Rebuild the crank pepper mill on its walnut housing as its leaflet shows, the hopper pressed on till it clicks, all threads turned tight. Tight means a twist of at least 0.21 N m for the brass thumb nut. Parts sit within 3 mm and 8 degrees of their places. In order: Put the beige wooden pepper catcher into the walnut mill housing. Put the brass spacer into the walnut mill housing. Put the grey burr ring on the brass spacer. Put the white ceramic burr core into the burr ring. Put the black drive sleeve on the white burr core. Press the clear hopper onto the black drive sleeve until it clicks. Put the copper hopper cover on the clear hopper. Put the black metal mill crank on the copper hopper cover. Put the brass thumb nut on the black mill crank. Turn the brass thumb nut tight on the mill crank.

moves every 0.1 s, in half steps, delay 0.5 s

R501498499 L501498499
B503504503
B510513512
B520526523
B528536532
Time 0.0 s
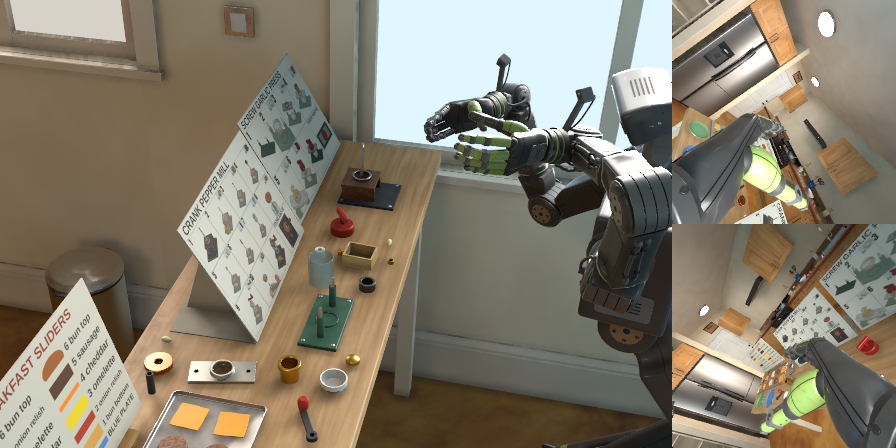C533 R566735702474497403404511525096t515488623i521606624m504606625r487607622l472604602e633804729 L557686604406484529528509596096t515512623i521394624m504394625r487393622l472396602e616683543

B532542537
B533544539
B530540535
B523530527
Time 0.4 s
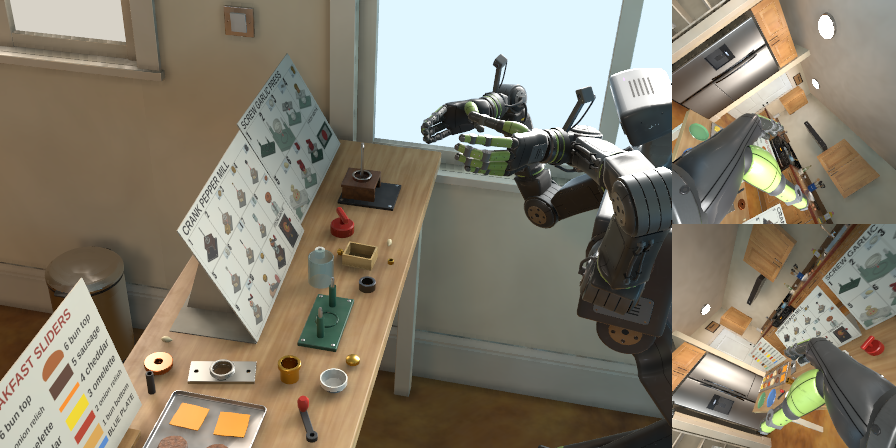C533 R560734697477496403403511522096t515488623i521606624m504606625r487607622l472604602e623804725 L555685599405483526524510596096t515512623i521394624m504394625r487393622l472396602e613683538

B513518516
hold
hold
hold
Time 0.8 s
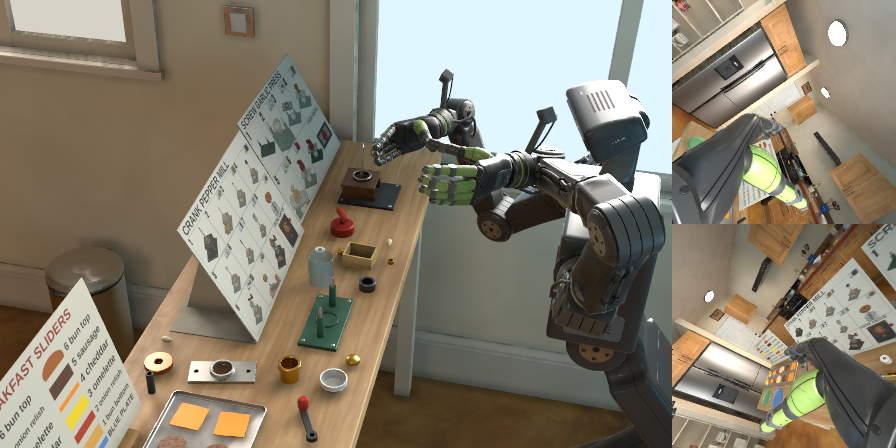C533 R530735672488497401401512511096t515488623i521606624m504606625r487607622l472604602e593804710 L535686574402485515514509599096t515512623i521394624m504394625r487393622l472396602e603683523

hold
hold
hold
hold
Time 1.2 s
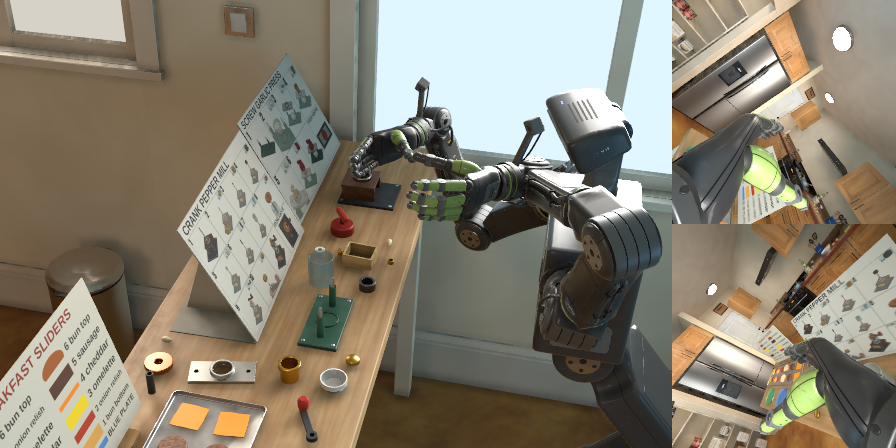C533 R526735666491497400401511508096t515488623i521606624m504606625r487607622l472604602e587804705 L534686569402484513511509599096t515512623i521394624m504394625r487393622l472396602e602682519

hold
hold
hold
hold
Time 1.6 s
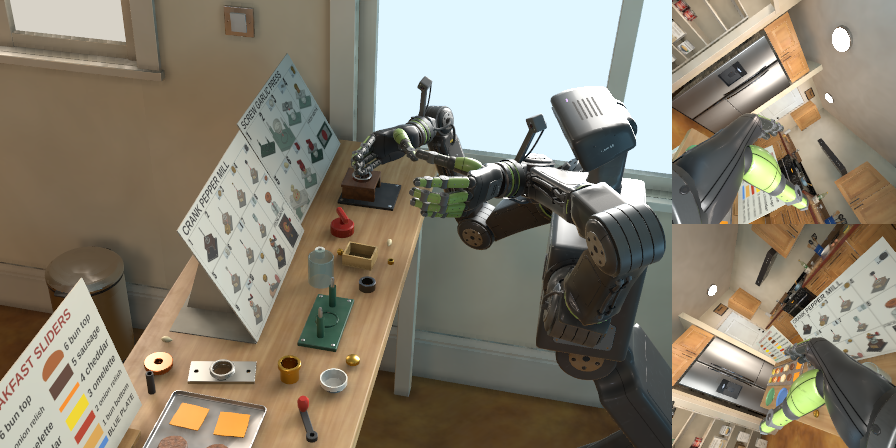C533 R525735666491497400401511509096t515488623i521606624m504606625r487607622l472604602e586804705 L533686569402484512511509599096t515512623i521394624m504394625r487393622l472396602e601683519

Ri501500500r500495501
Rm501500500r500472499l501485506
Ri502500500m502500500r501440477l505454502
Rr502440452l507436478
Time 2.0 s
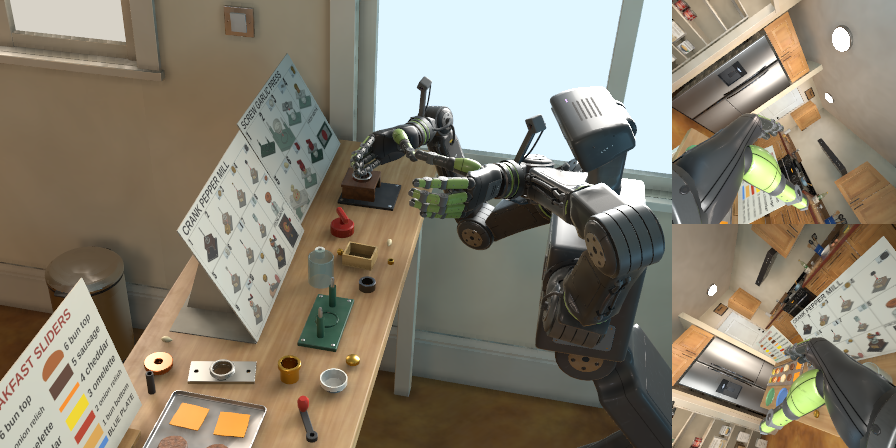C533 R526735666491497400401511509096t515488623i521606624m504606625r487607622l472604602e586804705 L533686569402484512511509599096t515512623i521394624m504394625r487393622l472396602e601683519

Rr504464447l506451454
Rr502491466l504479458
Rl501499476
Rr500501497
hold
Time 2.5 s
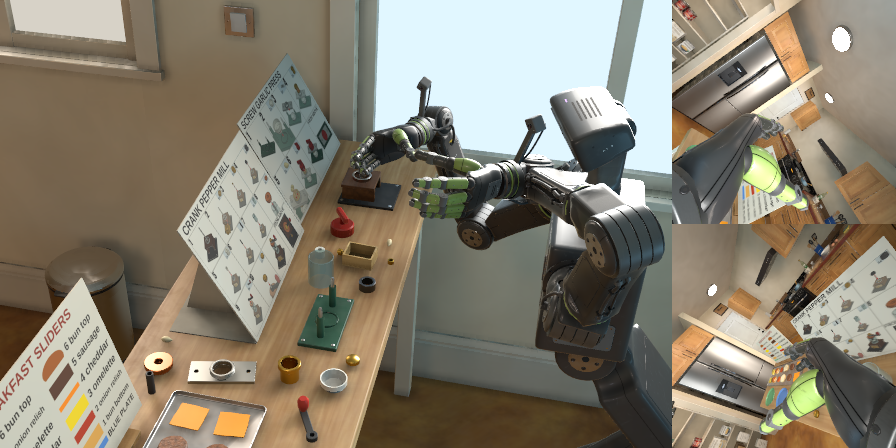C533 R525735666491497400401511509096t515488623i523605624m505606625r485561612l473573609e586804705 L533686569402484512511509599096t515512623i521394624m504394625r487393622l472396602e601683519

R503496497500498500500r500500499l501500498
R504492493497496500500
R506488489494494500500e500496506
R509484486492490500500e501494510
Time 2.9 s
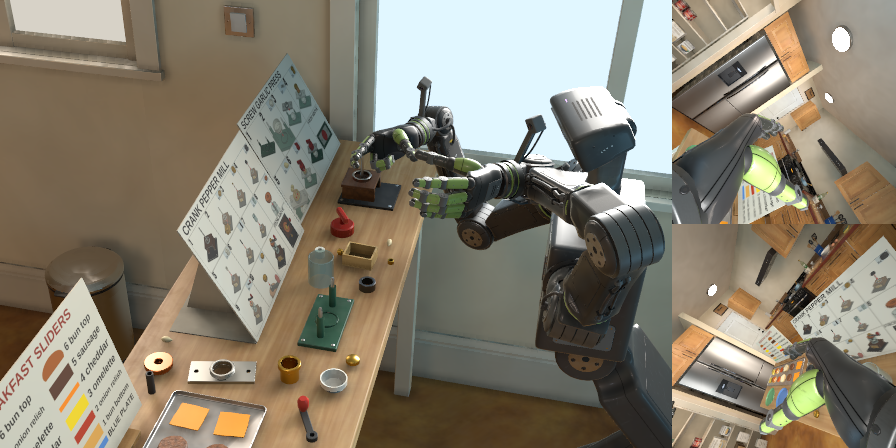C533 R525735666491497400401511509096t515488623i523606624m506606625r490540567l478538562e586804705 L533686569402484512511509599096t515512623i521394624m504394625r487393622l472396602e601683519

R512478483489486500500e500492511
R516474479486482497500e500490511
R517470478485480495500e500488514
R520466478480478494500e500486514
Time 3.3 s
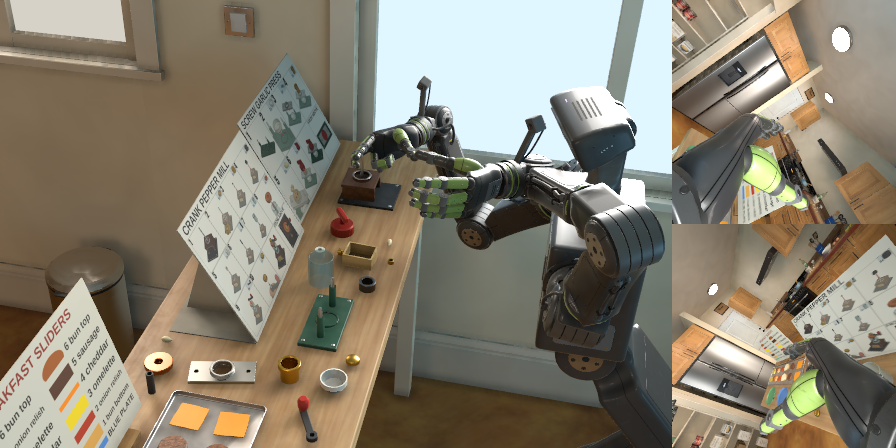C533 R526734665493495400401511506096t515488623i523606624m506606625r490540566l479539560e586803705 L533686569402484512511509599096t515512623i521394624m504394625r487393622l472396602e601683519

R523462478478476491500e500486517
R522458479475474488500e500482520
R522454482472472485500e500480520
R520450486469470480500e500478520
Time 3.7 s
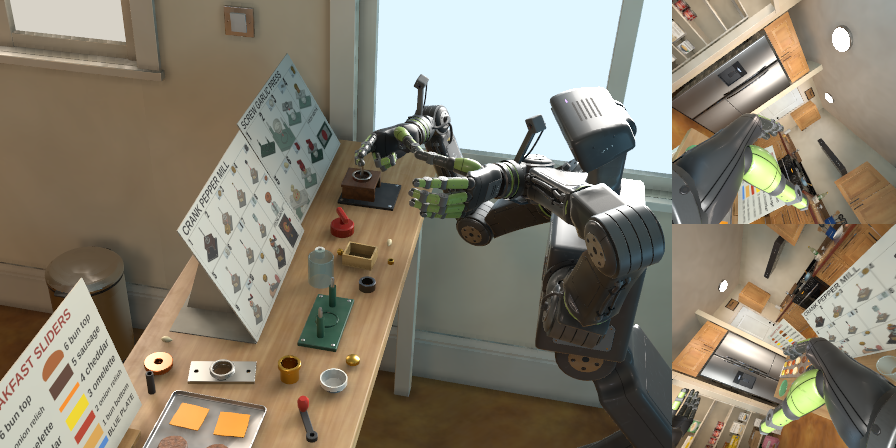C533 R529729661504487401401513494096t515488623i523606624m506606625r490540566l479539559e586801708 L533686569402484512511509599096t515512623i521394624m504394625r487393622l472396602e601683519

R517448489467466474500e498476521
R513444490464464468500e495474521
R506440489461462460500e491468520
R497434489459460451500e490466518
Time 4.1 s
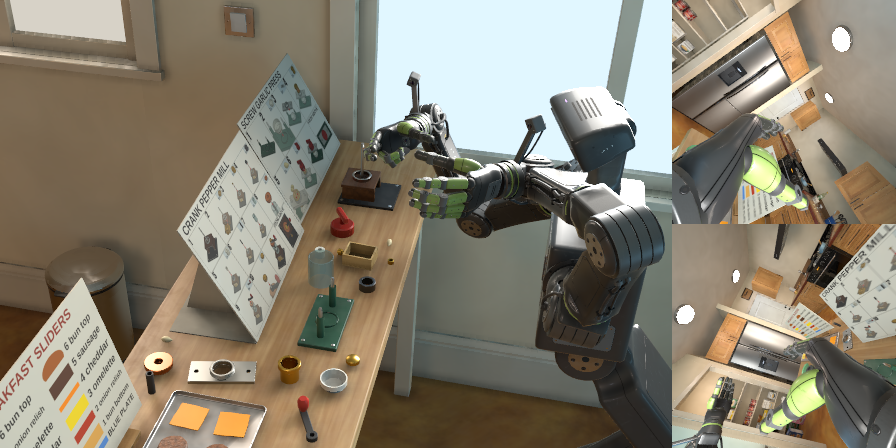C533 R534720657520469407405517473096t515488623i523606624m506606625r490540566l479539559e586797712 L533686569402484512511509599096t515512623i521394624m504394625r487393622l472396602e601683519

R489434486459458443500e485460517
R476438484460454433500e484456515
R461448479461452421500e483452514
R445460478462454414500e484448515
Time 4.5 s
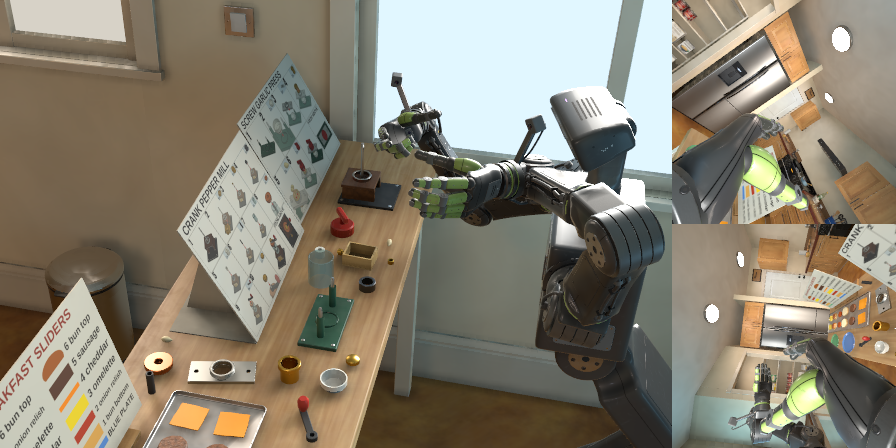C533 R537707655532441426420525445096t515488623i523606624m506606625r490540566l479539559e585791716 L533686569402484512511509599096t515512623i521394624m504394625r487393622l472396602e601683519

R430478476465456409500e486448514
R417498474465460403500e488446514
R409522474467464396500e491444514
R404546475468470392500e494444514
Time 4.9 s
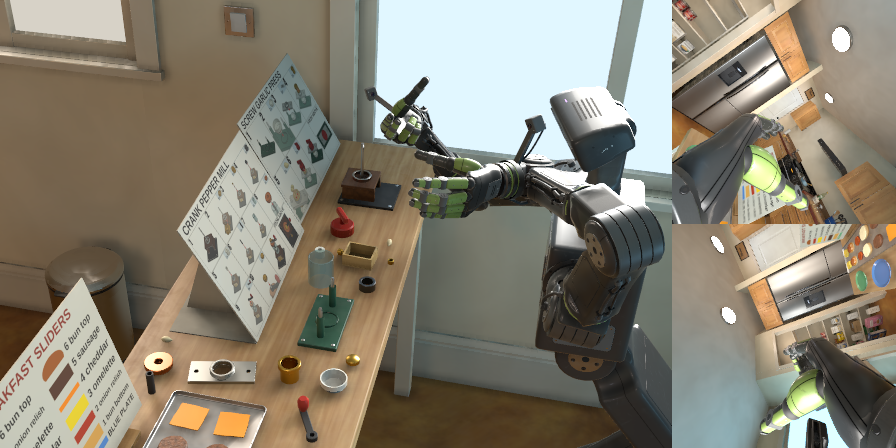C533 R533692654517411458457532415096t515488623i523606624m506606625r490540566l479539559e581782720 L533686569402484512511509599096t515512623i521394624m504394625r487393622l472396602e601682519

R404564487467480393500e500442517
R406574509467492396500e503448514
R406582540464504393500e509448519
R422572575463518403500e518458522
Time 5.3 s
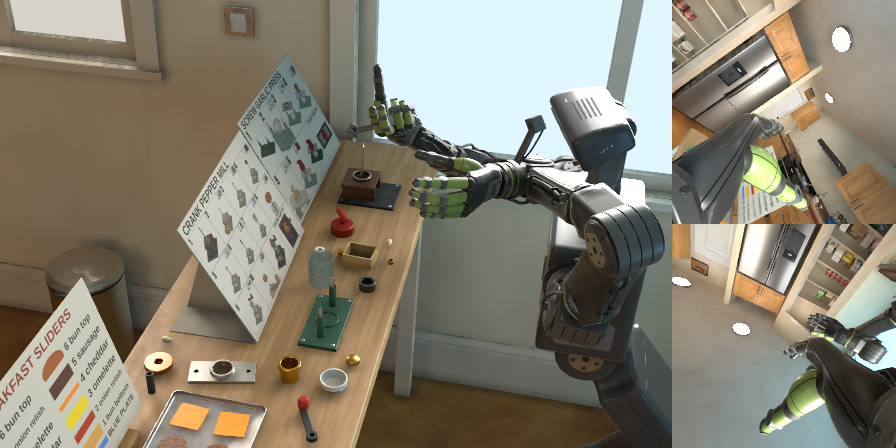C533 R514689649461410481506518402096t515488623i523606624m506606625r490540566l479539559e578771722 L533686569402484512511509599096t515512623i521394624m504394625r487393622l472396602e601683519

R443562602465528414500e519464520
R462560608471530420500e524470522
R479572603476528423500e519474517
R498576588480524425500e515476513
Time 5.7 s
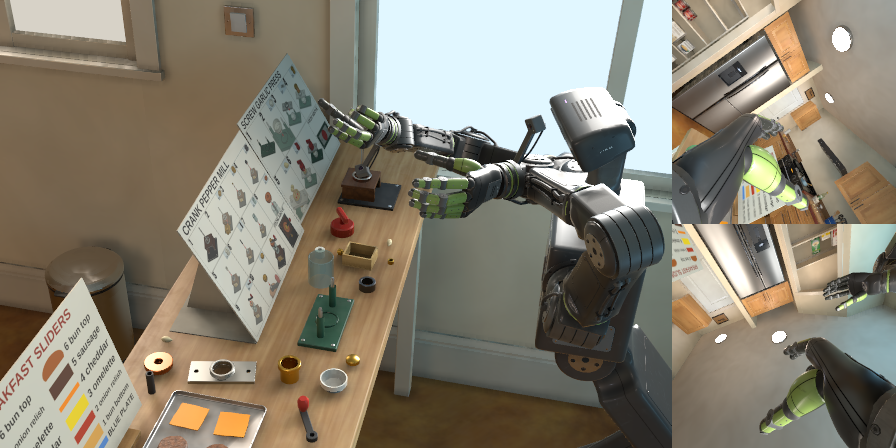C533 R494702648414450490520486403096t515488623i523606624m506606625r490540566l479539559e578763724 L533686569402484512511509599096t515512623i521394624m504394625r487393622l472396602e601683519

R511592567486518425500
R524594549490510426500
R536596535493504426500
R548584524495498428500e501480499
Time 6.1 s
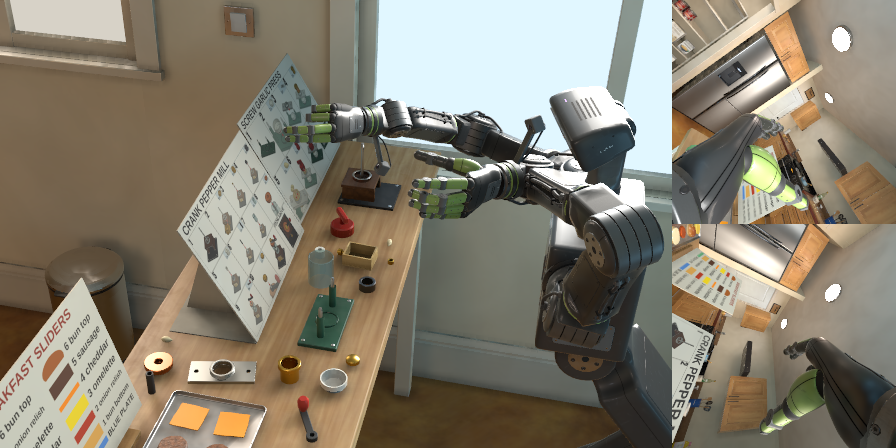C533 R479723671403521513479457412096t515488623i523606624m506606625r490540566l479539559e583753730 L533686569402484512511509599096t515512623i521394624m504394625r487393622l472396602e601682519

R558572514494492433500e499474499
R565554510494488439500e497482497
R568540507493486443500e496486496
R568528504490484449500e497484497
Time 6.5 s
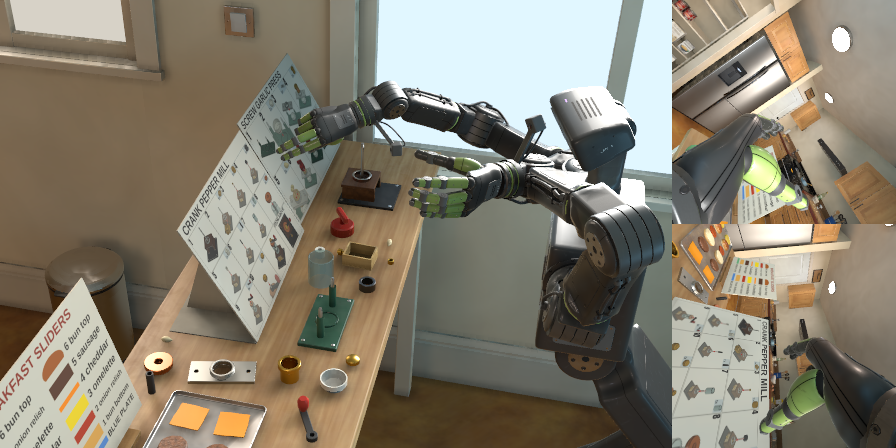C533 R483744685431570518448469420096t515488623i523606624m506606625r490540566l479539559e585750731 L533686569402484512511509599096t515512623i521394624m504394625r487393622l472396602e601683519

R566512503490484455500e497482497
R564504503490482460500e497484497
R559498501489482466500e499488499
R551490501489484471500e499488499
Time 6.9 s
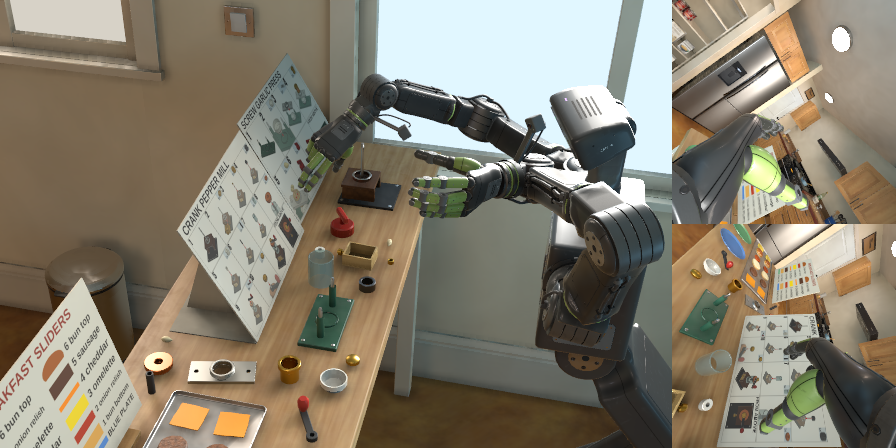C533 R497760688470595510444491418096t515488623i523606624m506606625r490540566l479539559e585746731 L533686569402484512511509599096t515512623i521394624m504394625r487393622l472396602e601683519

R544488502489486474500e497490497
R538490502491486479500e497494497
R532486502492488483500e497494497
R527488502495490486500e497494497
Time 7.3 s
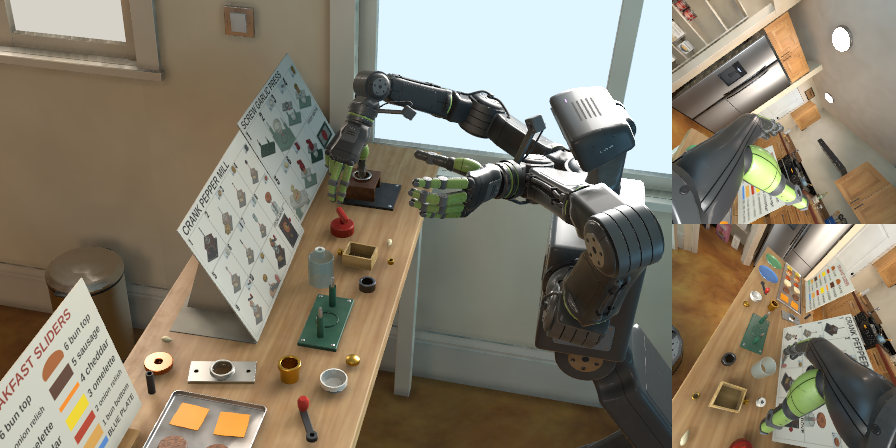C533 R510764688498600502453501412096t515488623i523606624m506606625r490540566l479539559e585744731 L533686569402484512511509599096t515512623i521394624m504394625r487393622l472396602e601683519

R520490500496492490500e501496499
R513492499497496494500
hold
R503498500
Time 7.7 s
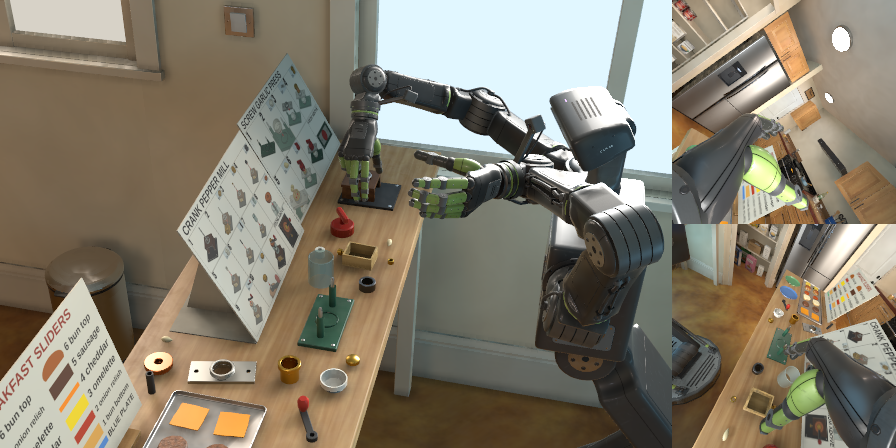C533 R521762689518598494465501406096t515488623i523606624m506606625r490540566l479539559e585741730 L533686569402484512511509599096t515512623i521394624m504394625r487393622l472396602e601683519

hold
hold
hold
hold
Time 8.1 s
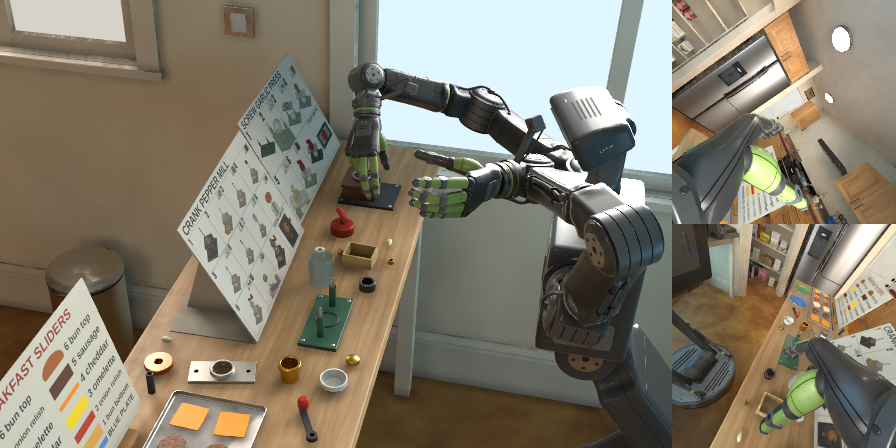C533 R525760689524597492469500405096t515488623i523606624m506606625r490540566l479539559e585741730 L533686569402484512511509599096t515512623i521394624m504394625r487393622l472396602e601683519

hold
R504496496
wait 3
R484518504500498500500t500511501i500492501m500488500
R467542506
R456568506t500508501i501493501m500489500
R455586507t500504500i501495500
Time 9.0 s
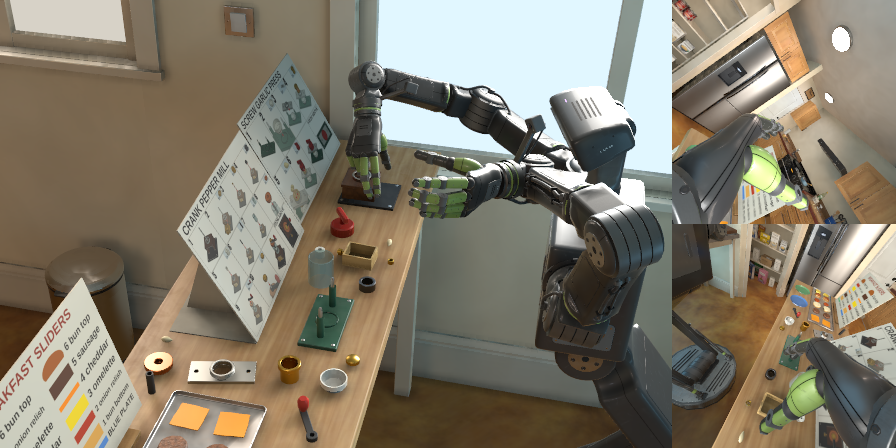C533 R525760689525597492469500405096t515488623i523606624m506606625r490540566l479539559e585741730 L533686569402484512511509599096t515512623i521394624m504394625r487393622l472396602e601683519

R459600506t500505501i500497501e478542483
R464606506499500501500t500514501i499494501m500495500r500500498l500501498e478540483
R472598505t500504500i500499500m500498500r500500499l500501500
R479584504t500510500i500495500m500494500r500500498l500501498
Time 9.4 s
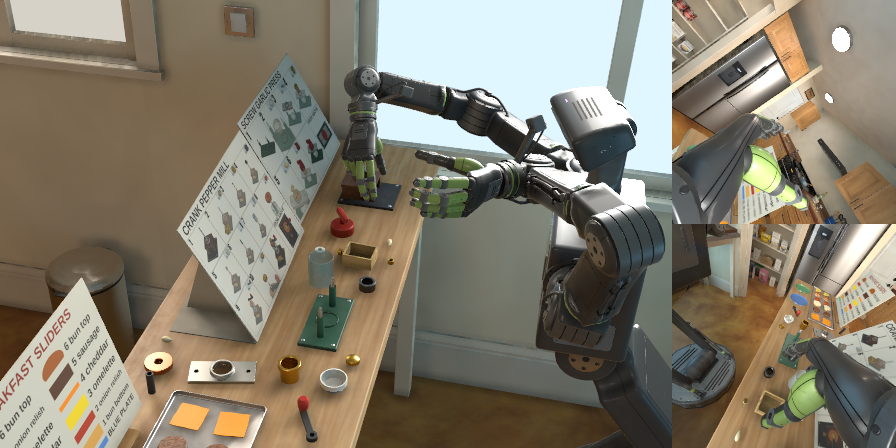C533 R522764690525597492470500405087t515496624i523599625m506597625r490540566l479539559e582742729 L533686569402484512511509599096t515512623i521394624m504394625r487393622l472396602e601683519

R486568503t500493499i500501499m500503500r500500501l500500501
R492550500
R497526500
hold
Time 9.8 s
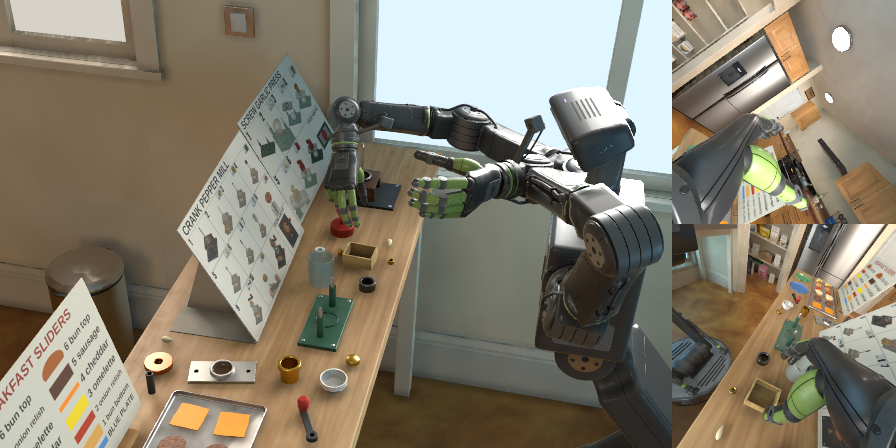C533 R512788692525596492470500405071t515506625i523593626m506591625r490540565l479539559e576753724 L533686569402484512511509599096t515512623i521394624m504394625r487393622l472396602e601683519

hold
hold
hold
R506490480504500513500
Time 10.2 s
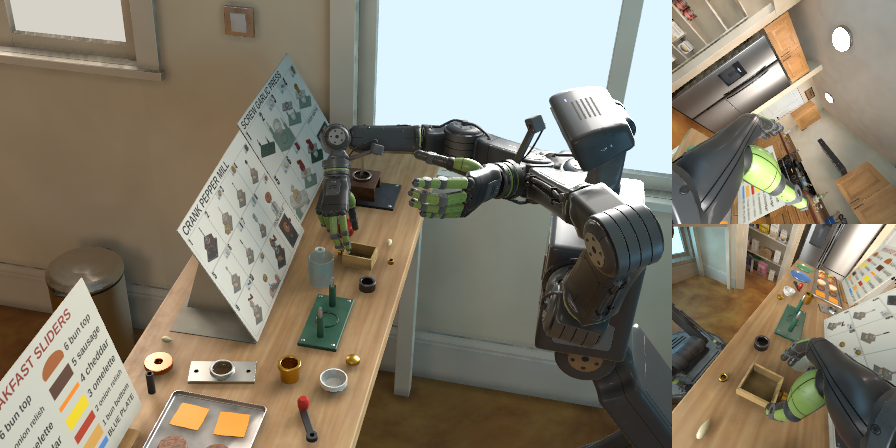C533 R508802692525596492469500405075t515503625i523593625m506593625r490540566l479539559e574758721 L533686569402484512511509599096t515512623i521394624m504394625r487393622l472396602e601683519

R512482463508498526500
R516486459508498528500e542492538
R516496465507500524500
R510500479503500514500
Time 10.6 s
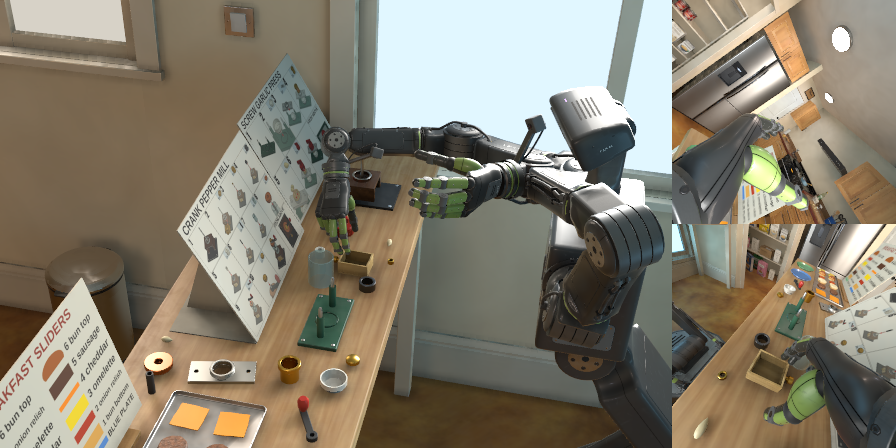C533 R508802693525597492469500405077t515501624i523593625m506593625r490540566l478539559e574758721 L533686569402484512511509599096t515512623i521394624m504394625r487393622l472396602e601683519

R503500492
hold
hold
R503516500
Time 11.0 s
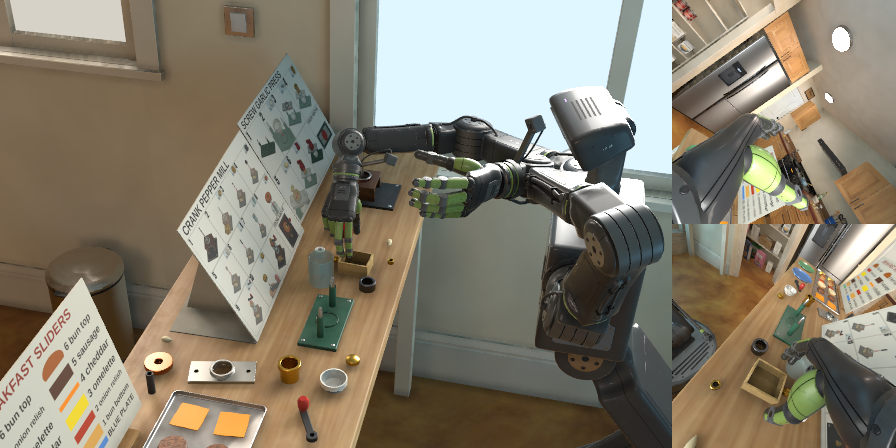C533 R510800686509600497470500405078t515501624i523593625m506593625r490540566l478539559e580757727 L533686569402484512511509599096t515512623i521394624m504394625r487393622l472396602e601682519

R506532500
R506538500
R504534499
R504530499
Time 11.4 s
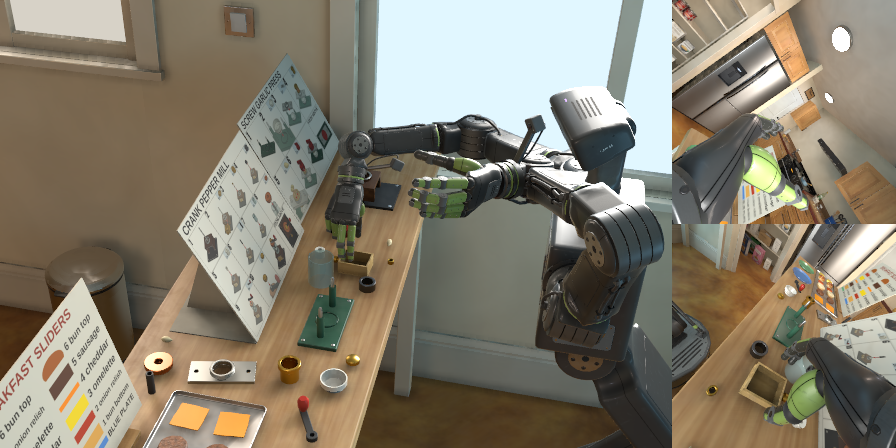C533 R510801684505600498470499405078t515501624i523593625m506593625r490540566l478539559e583758729 L533686569402484512511509599096t515512623i521394624m504394625r487393622l472396602e601682519

R504524499
R503512500
hold
hold
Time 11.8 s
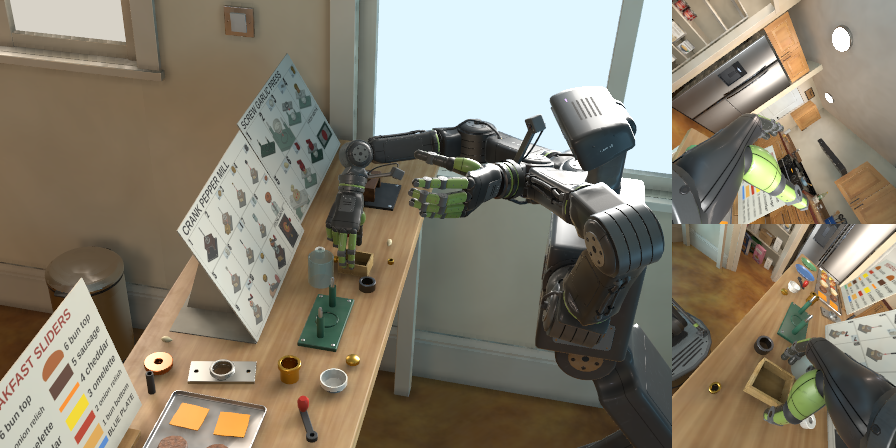C533 R511808684505600498470499405078t515501624i523593625m506593625r490540566l478539559e583761729 L533686569402484512511509599096t515512623i521394624m504394625r487393622l472396602e601682519

R501498499
Rt500506500i500495500m500495500
hold
Ri500495500
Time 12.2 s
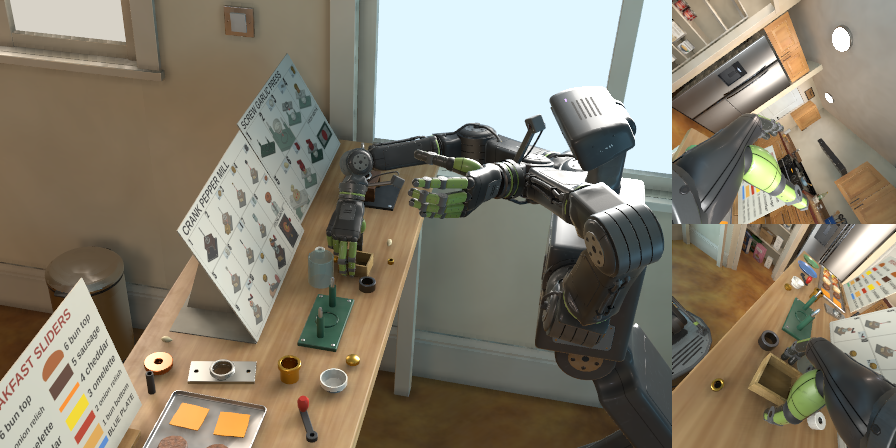C533 R511812684505600498470499405078t515501624i523593625m506593625r490540566l478539559e584763729 L533686569402484512511509599096t515512623i521394624m504394625r487393622l472396602e601682519

Rt500505500i500495500m500495500
Rt500505500i500495500m500495500
Rt500505500i500495500m500495500
Rt500504500i501495500m501495500
Rt500504500i501495500m501495500
Rt500504500i500495500m500495500
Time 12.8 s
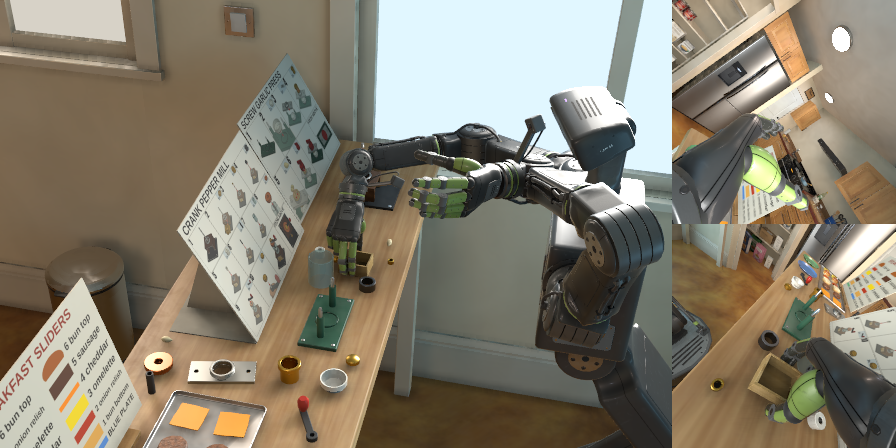C533 R511812684505600498470499405067t515506624i523588625m506589625r490540566l478539559e584763729 L533686569402484512511509599096t515512623i521394624m504394625r487393622l472396602e601682519

Rt500499500i499500500m500495500
Rt500504500i499499500m500498500
Rt500511499i500496500m500496499r500500498l500500498
Rt501519498i500492499m500494498r500500497l501500497
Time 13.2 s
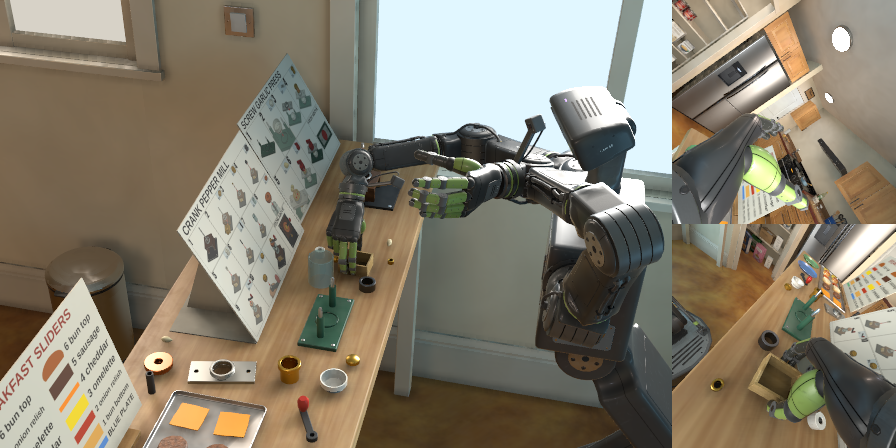C533 R511812684505600498470499405056t515512624i524582625m506582625r490540566l478539559e584763729 L533686569402484512511509599096t515512623i521394624m504394625r487393622l472396602e601682519

Ri500492499m500493498
R501496499t501518498i499490499m500490498r500500497l501501497
R503486500r500500497
R503476500500502500500t501518497l500500498
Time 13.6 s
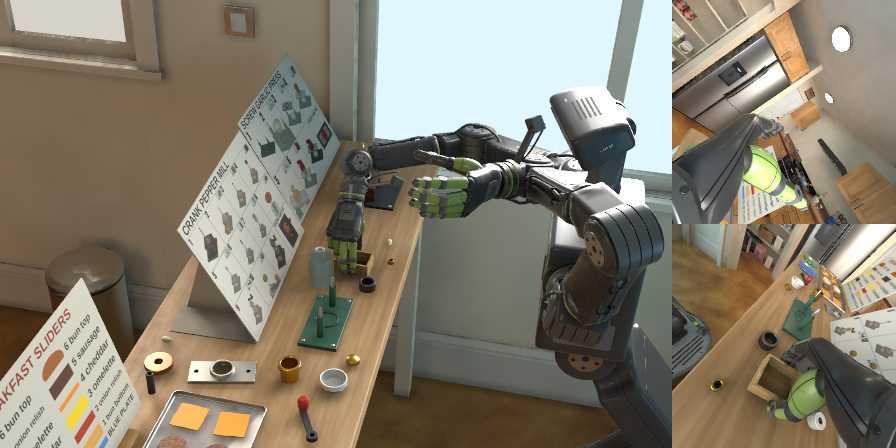C533 R511812684505600498470499405054t515511624i523580625m506580626r490540566l478539559e584763729 L533686569402484512511509599096t515512623i521394624m504394625r487393622l472396602e601682519

R503470503500514500500m499491498r500500497l500500498
R504466507500526500500e521478519
R508460514500536500500r500501497l500501498
R511456520500544500500
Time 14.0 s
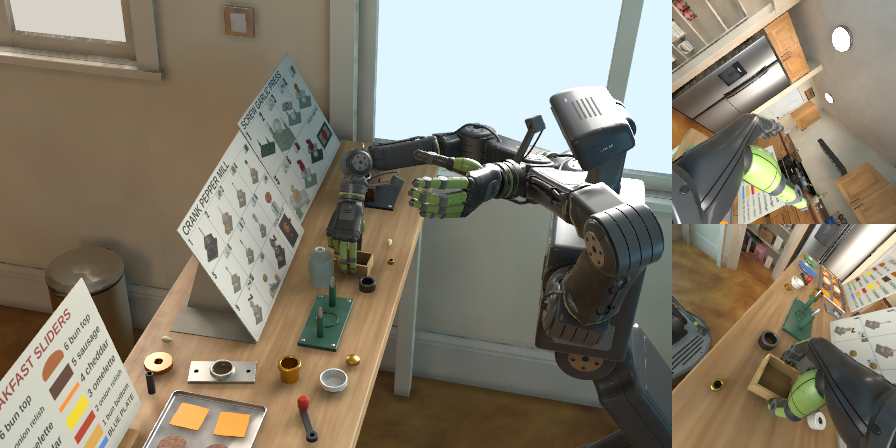C533 R511811684505600498470499405051t515513624i524579625m507579625r490540561l479540555e584763729 L533686569402484512511509599096t515512623i521394624m504394625r487393622l472396602e601682519

R514454529501550501500
R516456537500554500500r500501499l500501498
R520462544500556500500
R522468549500558500500
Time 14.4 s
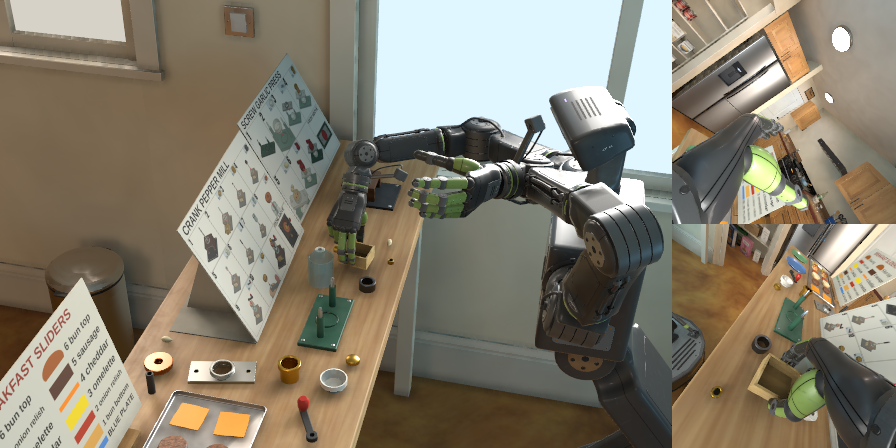C533 R511805686505600497458499409051t515513624i523579625m506579625r490540559l479540553e586760731 L533686569402484512511509599096t515512623i521394624m504394625r487393622l472396602e601682519

R521474551500558500500r499501499
R523476553500558500500e552480520
R523480553501558499500e549482514
R523482553501558499500e544486511
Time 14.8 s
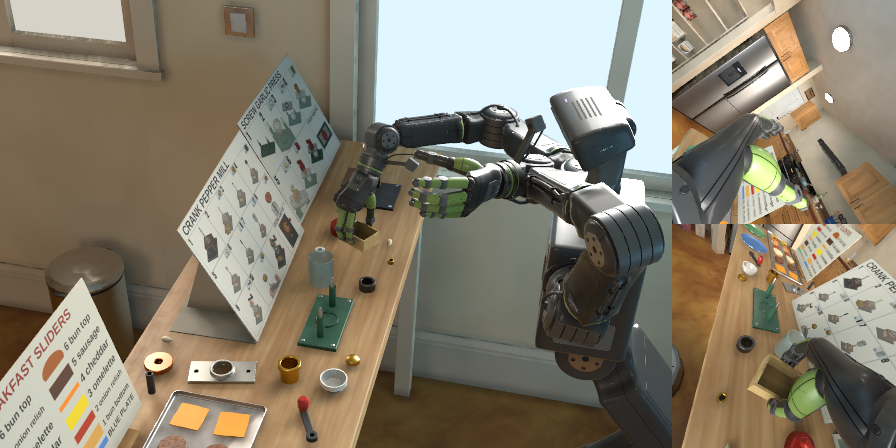C533 R515795694503600495424499435051t515513624i523579625m506579625r490541557l478542551e600754739 L533686569402484512511509599096t515512623i521394624m504394625r487393622l472396602e601683519

R524488554500558500500
R523488556500558500500
R523492556500556500500
R523494556500556500500
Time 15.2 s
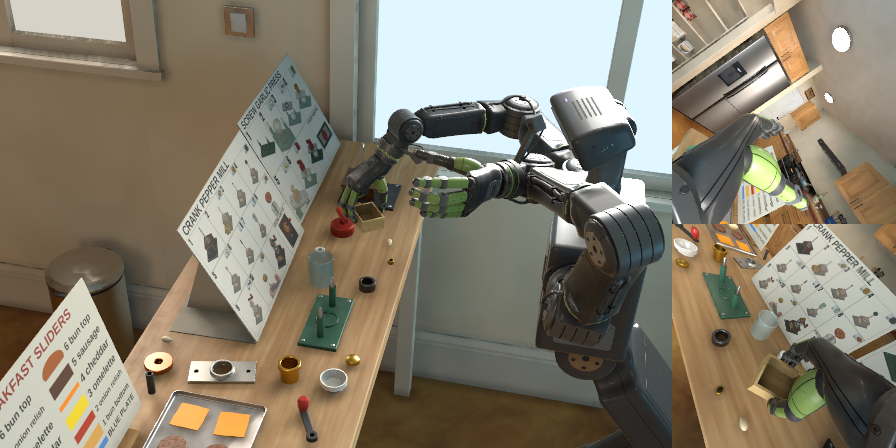C533 R519791704501600494405499468051t515513624i523579625m506579625r490542556l478542551e609751742 L533686569402484512511509599096t515512623i521394624m504394625r487393622l472396602e601682519

R523498556501558499500
R523500556501558499500
R523502556501558499500
R524504554501558499500
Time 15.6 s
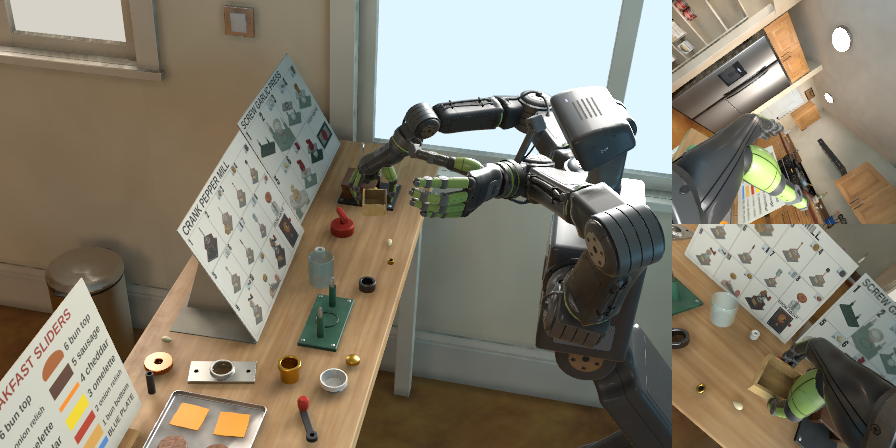C533 R524789718498600494401499516051t515513624i523579625m506579625r490542556l478542551e620749745 L533686569402484512511509599096t515512623i521394624m504394625r487393622l472396602e601683519

R523508553501558499500
R523510553500556500500
R521514551500556500500e494496497
R523516553501558499500
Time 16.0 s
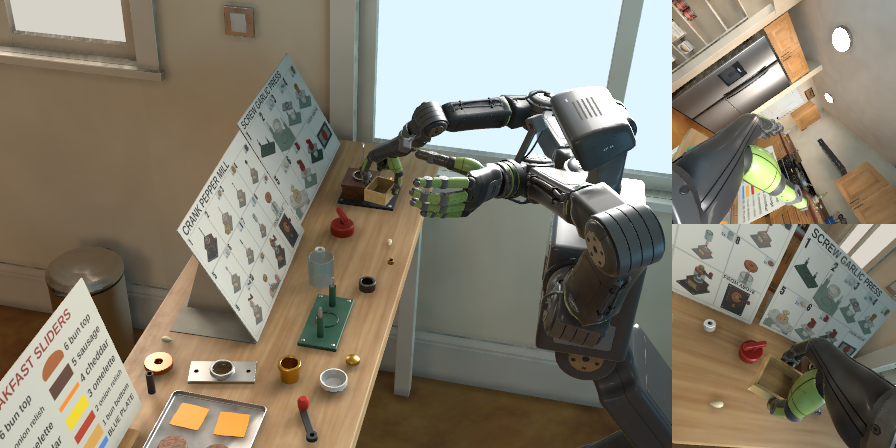C533 R530789731496600495417500556051t515513624i523579625m506579625r490542556l478542551e623749745 L533686569402484512511509599096t515512623i521394624m504394625r487393622l472396602e601683519

R520520550503558500500
R519528546501556499500
R516532540501556499500
R513536534501554499500
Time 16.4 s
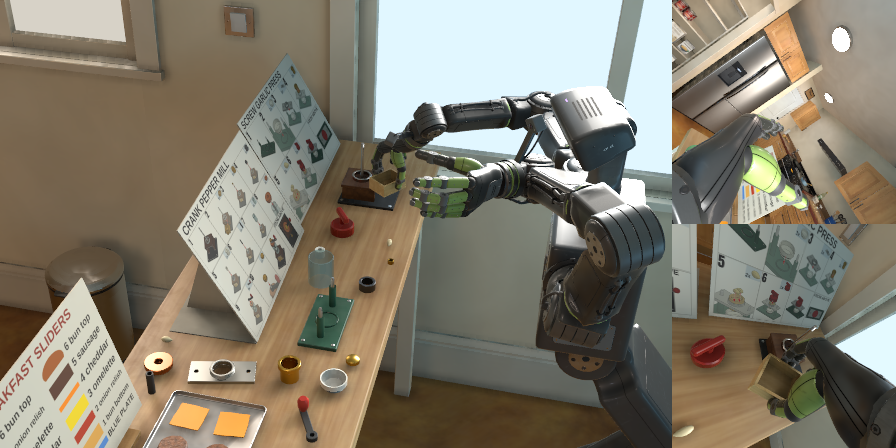C533 R535792743495600496448500585051t515513624i523579625m506579625r490542556l478542551e623750745 L534686569402484512511509599096t515512623i521394624m504394625r487393622l472396602e601682519

R509536524500546500500
R508532517500538500500
R507526510501530499500
R504520504501524499500
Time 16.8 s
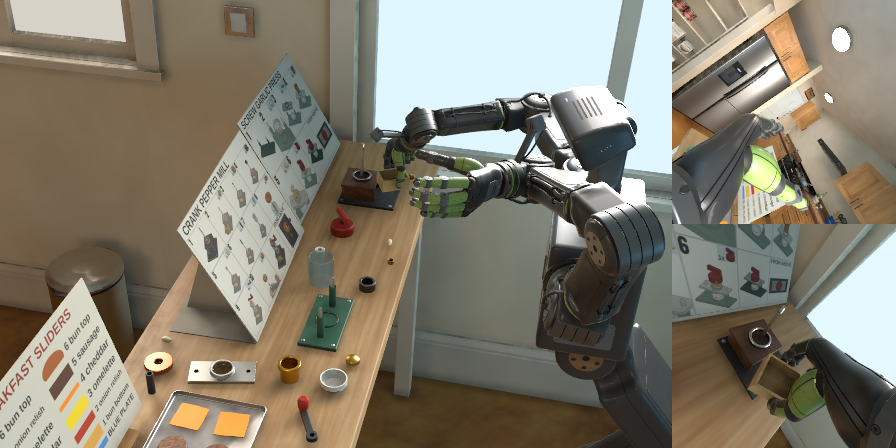C533 R538797752494600499483500598051t515513624i523579625m506579625r490542556l478542551e621750745 L533686569402484512511509599096t515512623i521394624m504394625r487393622l472396602e601682519

R501510501e490498498
hold
hold
hold
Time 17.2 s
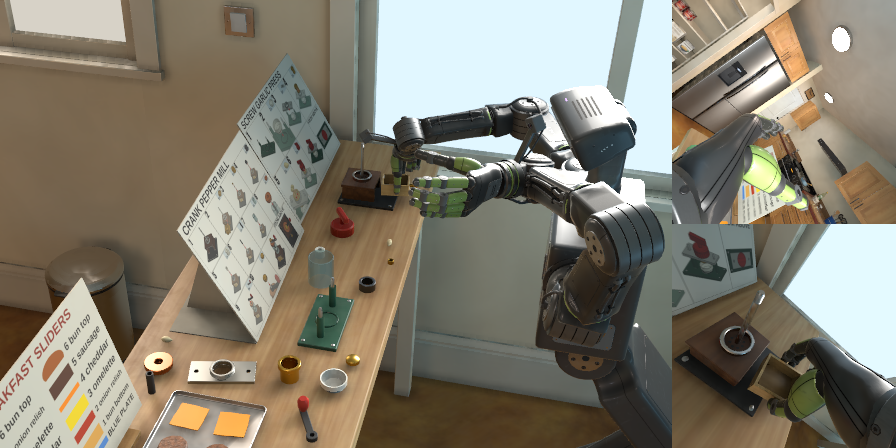C533 R541806758494600501518500598051t515513624i523579625m506579625r490542556l478542551e614753744 L533686569402484512511509599096t515512623i521394624m504394625r487393622l472396602e601682519

R500496497500502500500
hold
R499502499501500501500
R497508500
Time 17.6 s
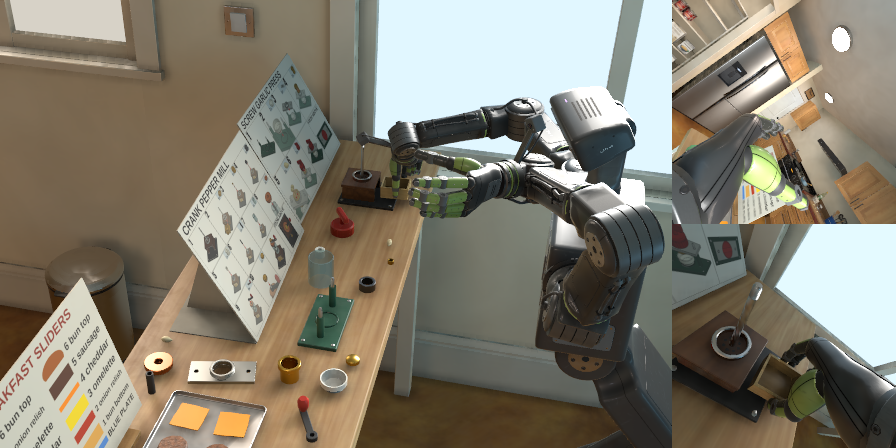C533 R541807758495600501523500597051t515513624i523579625m506579625r490542556l478542551e613753743 L533686569402484512511509599096t515512623i521394624m504394625r487393622l472396602e601683519

R496510501501500501500
R491508503500502503500
R489506503
R489502503
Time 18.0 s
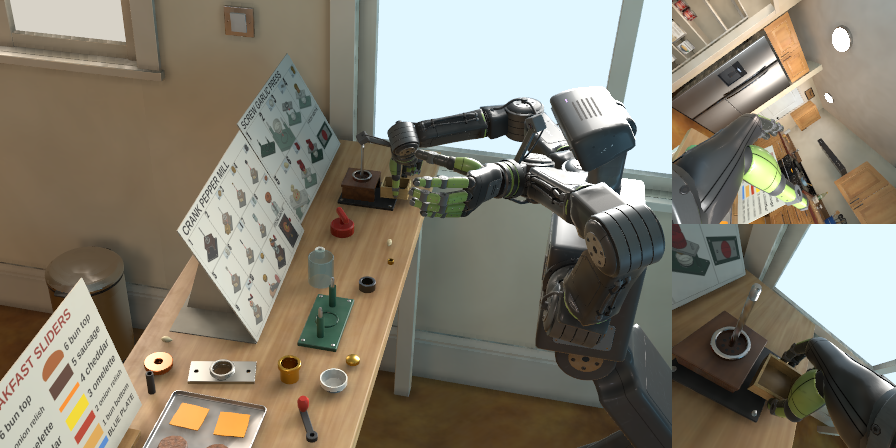C533 R541807758494600501524500597051t515513624i523579625m506579625r490542556l478542551e612753743 L533686569402484512511509599096t515512623i521394624m504394625r487393622l472396602e601683519

R487498501
R484496501
R483498502
R483498502
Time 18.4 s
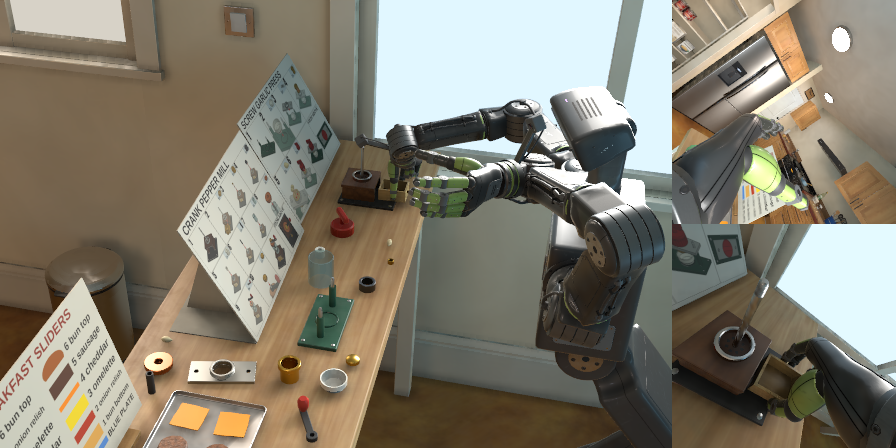C533 R539810759493600501525501597051t515513624i523579625m506579625r490542556l478542551e611754743 L533686569402484512511509599096t515512623i521394624m504394625r487393622l472396602e601683519

R487498501
R493496498
hold
hold
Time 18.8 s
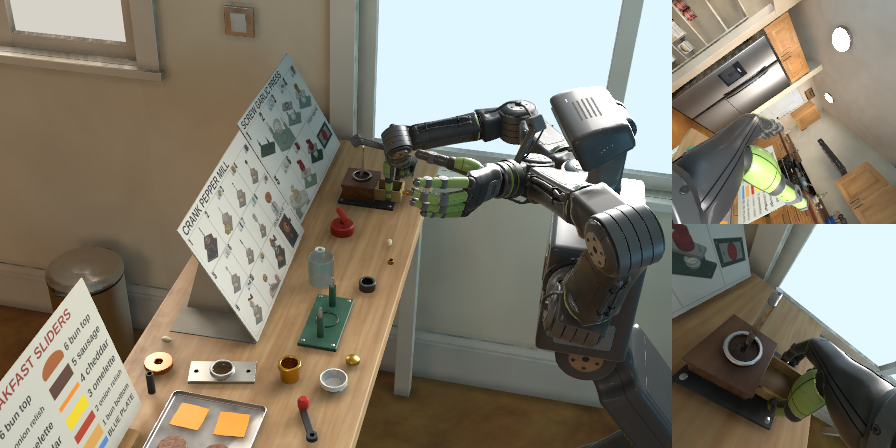C533 R536810760493600501525500597051t515513624i523579625m506579625r490542556l478542551e609754742 L533686569402484512511509599096t515512623i521394624m504394625r487393622l472396602e601683519

R501498499
Rt500509499i499495499m500496499
Rt500501500i500499500m500499500
Rt500498500i500502500m500502500
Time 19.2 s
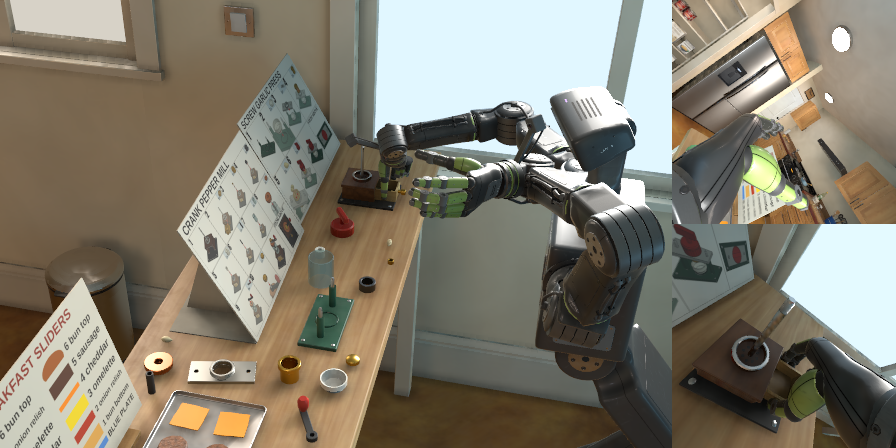C533 R534810761493600501525500597051t515513624i523579625m506579625r490542556l478542551e606755742 L533686569402484512511509599096t515512623i521394624m504394625r487393622l472396602e601683519

Rt500496500i500504500m500504500
Rt500493500i500508500m500508500r500499502l500499501
Rr501497503l501498505
Rt500497500i500504500m500504500r500499506l500499504
Rr500499504l501498504
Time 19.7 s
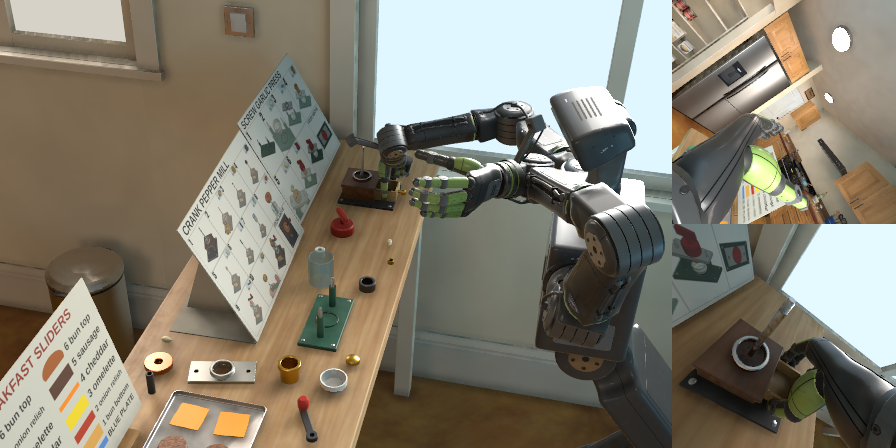C533 R534810761493600501525500597054t515512624i523580625m506580625r490542556l478542551e607755742 L533686569402484512511509599096t515512623i521394624m504394625r487393622l472396602e601683519

Rr500500503l500499504
Rr500500502l501499504
R507496496r500500502
R521498493r500500502
